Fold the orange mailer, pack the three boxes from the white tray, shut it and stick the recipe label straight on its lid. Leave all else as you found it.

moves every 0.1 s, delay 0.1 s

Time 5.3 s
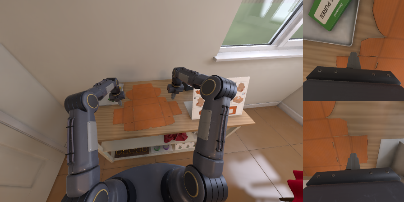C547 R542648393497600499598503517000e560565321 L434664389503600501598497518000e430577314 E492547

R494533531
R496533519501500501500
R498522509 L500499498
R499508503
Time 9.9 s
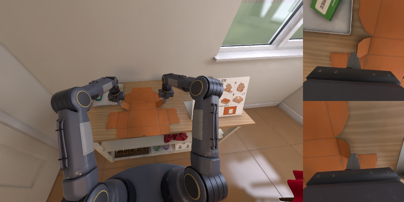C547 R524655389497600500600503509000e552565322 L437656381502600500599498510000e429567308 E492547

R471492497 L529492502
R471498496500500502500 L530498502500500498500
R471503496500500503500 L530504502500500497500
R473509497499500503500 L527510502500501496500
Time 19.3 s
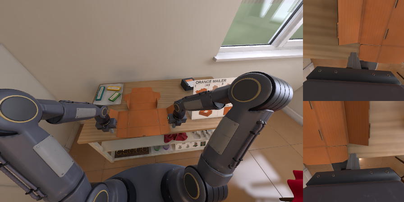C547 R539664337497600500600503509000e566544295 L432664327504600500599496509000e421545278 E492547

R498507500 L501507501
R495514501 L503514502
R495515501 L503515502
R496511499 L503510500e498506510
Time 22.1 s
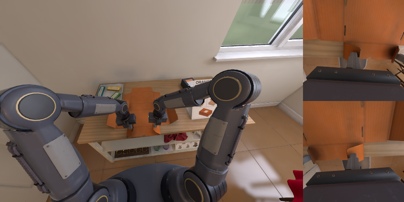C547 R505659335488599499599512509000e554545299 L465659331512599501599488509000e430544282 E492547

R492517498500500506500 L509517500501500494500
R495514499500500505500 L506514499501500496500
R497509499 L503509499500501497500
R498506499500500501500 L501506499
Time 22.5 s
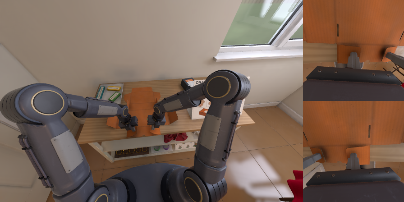C547 R501666335480598498598520509000e553548304 L469666331520598502598480509000e430548288 E492547

L500503500
R500501499
hold
hold
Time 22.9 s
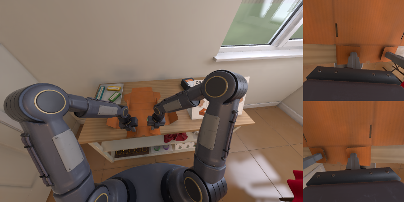C547 R501667335480598498597520509000e553549306 L469667332521598502597479508000e429549289 E492547

hold
R507489500500500497500 L494489499500500503500
R515478501500500494500 L486478498500500506500
R522473501501500492500 L478473497500500508500
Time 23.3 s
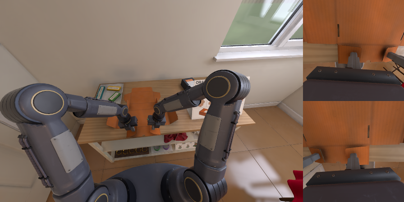C547 R503664335482598498598518509000e553548304 L467664331518598501598482508000e429548288 E492547

R529475501501500492500 L471475496499499509500
R537482503501500492500 L463483496499500508500
R542490502501498493500 L460487497500502507500
R535495496500488495500 L473479503500512505500
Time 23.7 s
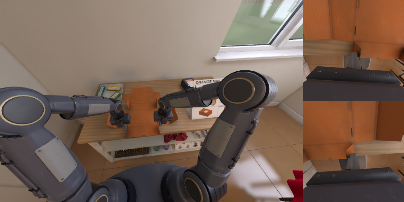C547 R517655336494600500599506509000e558543295 L453655330506600501599494508000e428543278 E492547

R524497489500477498500 L492467511500524502540
R514498484501471499500 L510470518500529501540
R508499481501470499500 L522479523501530501540
R504501479501470499500 L531489526501530501540
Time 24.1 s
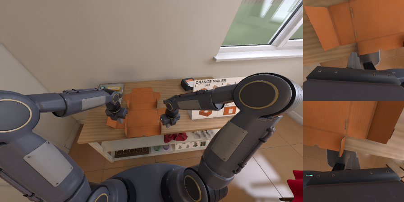C547 R526654331497600500590503543000e565541289 L452643336503600500597497474003e425542275 E492547

R502502477500470499500 L535495528500530500540
R499501476500470500500 L537500528500530500540
R498502478500471500500 L536504527501529501540
R496503481501471499500 L534509525501529501540
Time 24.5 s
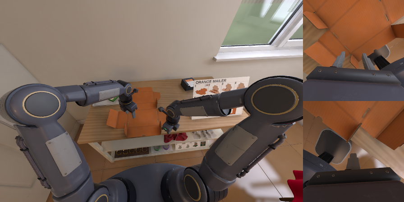C547 R527655322498600499563502578000e567540285 L466642348502600499576498435061e430547286 E492547

R492505486501471499500 L531515522501529500532
R487506492500470499500 L524525516501530500500
R483507498500470500500 L518535510501530500500
R481508502500471500500 L514541507501529500500
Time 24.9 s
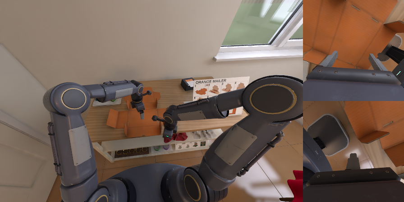C547 R523657317500600499523501597000e567540286 L478650357500600499540499408100e437555299 E492547

R481509504501473500500 L512540506501527500500
R487506503501483500500 L507525503501517500500
R495501500500494500500 L503508500501506500500
R499499499500499500500
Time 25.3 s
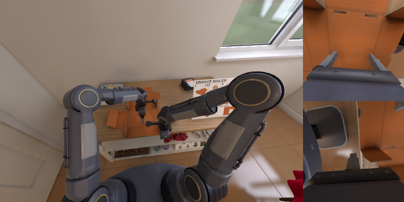C547 R516660318500600500491500600000e563543294 L483664359500600499509499400100e440564308 E492547

hold
hold
hold
R500500503 L499508499
R499501506 L499516499
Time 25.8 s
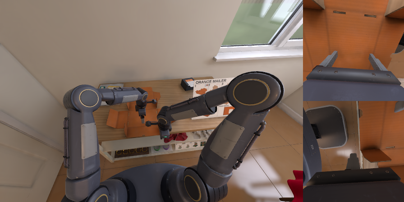C547 R516660318500600500491500600000e563543294 L483664359500600500509500400100e440564308 E492547

L500518499
R500500502 L500514499
R499498507 L500509499
R498496514
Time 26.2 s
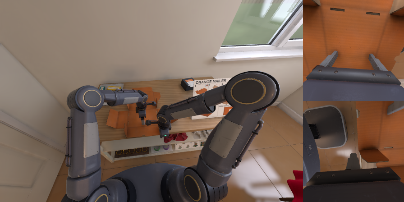C547 R516661321500600500491500600000e562544296 L483669359500600500509500400100e440567310 E492547

R498490515
R499484514
R499483515
R499485517
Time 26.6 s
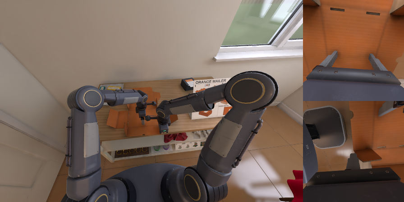C547 R516657326500600499491501600000e563544296 L483669360500600500509500400100e440567311 E492547

R498486519
R497488521
R497491523
R498493524
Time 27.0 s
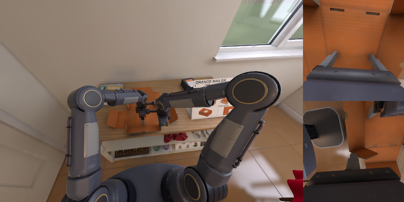C547 R515651334500600499491501600000e564545297 L483669360500600500509500400100e440567311 E492547

R498496524
R498499523
R498502523
R498504521
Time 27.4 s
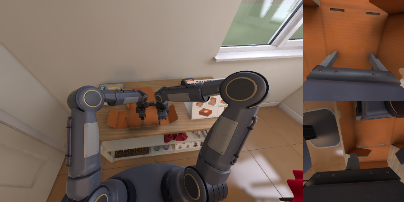C547 R514649343500600499491501600000e563547301 L483669360500600500509500400100e440567311 E492547

R498505519
R499506516
R499507509e500507509
R500507502
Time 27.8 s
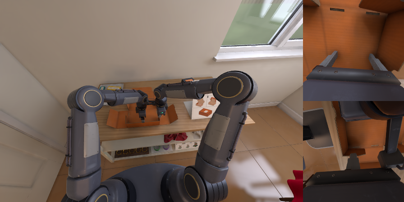C547 R513651352500600499491501600000e561550306 L483669360500600500509500400100e441567310 E492547

R500506499
hold
hold
L499489498
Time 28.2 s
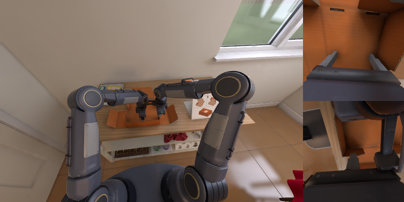C547 R513652353500600500491500600000e561551308 L483669360500600500509500400100e441567311 E492547

L499469497500500500460
L499454496501500500460
L497453491501501500460
L491460481500501500460
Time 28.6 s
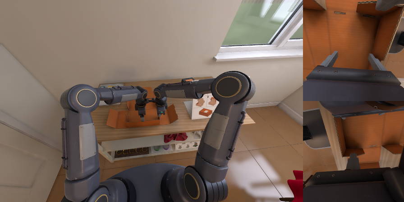C547 R513652353500600500491500600000e561551307 L482658359500600500510500400090e439562305 E492547

L486470471500500500460
L482483464500500500473
L482496463
L486511472
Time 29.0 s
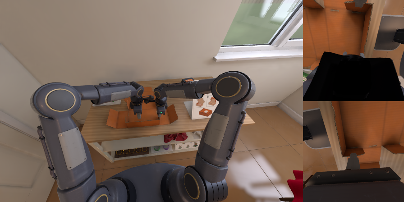C547 R513652353500600500491500600000e561551307 L477645348500600501509501400035e432551294 E492547

L493523484
L497531494499499500500
L499531498
L500519499
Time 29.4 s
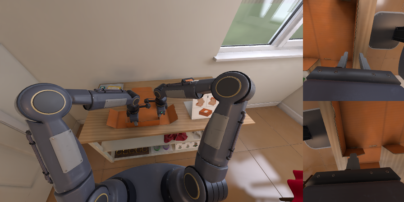C547 R513652353500600500491500600000e561551307 L473654340500600500509500400034e430551292 E492547

hold
hold
L500499499500501500466
hold
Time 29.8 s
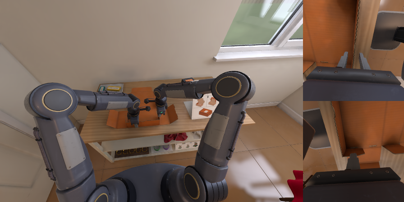C547 R513652353500600500491500600000e561551307 L473659340500600500509500400034e431552295 E492547

hold
hold
hold
hold
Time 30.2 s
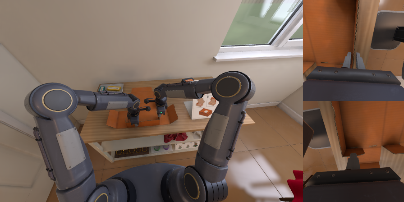C547 R513652353500600500491500600000e561551307 L473659340500600500509500400007e431552295 E492547

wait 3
L500500499500500500500
hold
hold
R504492496
R506481499500500500500
R504481520503500500500
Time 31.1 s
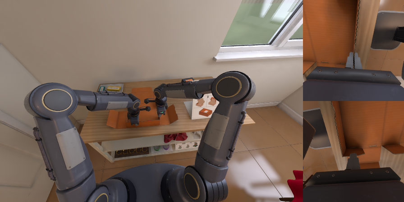C547 R514651352500600500491500600000e562550306 L473659340500600500509500400002e431552294 E492547

R501490542505500500500
R500496553505500500500
R500496555506500501500
R498496555507500501500
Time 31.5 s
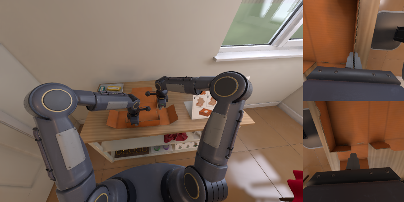C547 R515645367500600505491495599000e561553310 L473659340500600500509500400002e431552294 E492547

R496497554508500501500
R494499556510500501500
R494501554511500500500
R492507549509500500500
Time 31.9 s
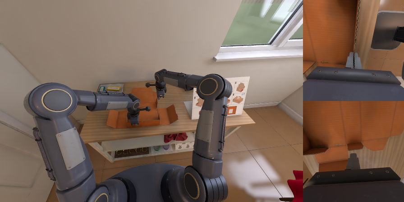C547 R514645391498599516491484598000e556562319 L473659340500600500509500400002e431552294 E492547

R491515539507500501500
R491530521502500500500
R491539505497500500500
R494529498497500500500
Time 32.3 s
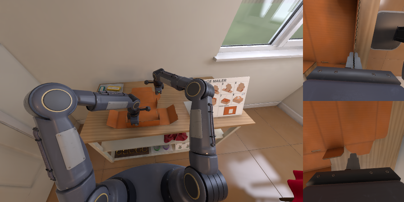C547 R510652407498597524491476597000e549573328 L473659340500600500509500400002e431552294 E492547

R498512498499500500500
hold
hold
hold
